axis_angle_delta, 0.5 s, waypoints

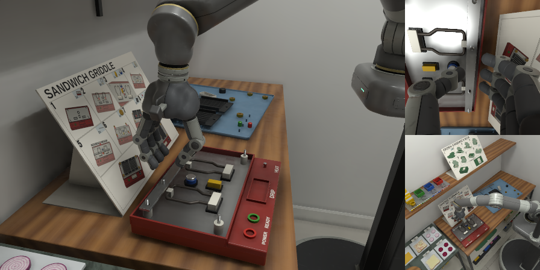R 604 402 966, 6 -2 -100, 100 -6 6, 27, tips 0 -26 175, 30 25 178, 0 25 178, -30 25 178. Base. Camera 403 980 1301, 20 -89 -42, -97 -23 3

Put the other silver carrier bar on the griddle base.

position: 0.0 0.0 1.1; rotation: -0.58 0.81 -0.07 0.2; gripper: 2.7; thumb: 0.0 0.0 0.0; index: 0.0 0.0 0.0; middle: 0.0 0.0 0.0; ring: 0.0 -0.1 0.0
base: 0.0 0.0 0.0
